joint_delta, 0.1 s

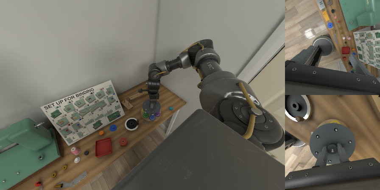R joints 89 55 -119 105 -61 -8 -95, 449 -409 115, 0 0 -100, 79 -61 0, 30. L joints 151 40 -122 131 -69 40 -133, 380 280 482, 0 0 -100, 78 -62 0, 110. Torso joints 809. Base. Camera 112 -50 745, 53 -43 -73, -63 -78 0

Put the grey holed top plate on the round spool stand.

R500500500500500500500515 B500500500
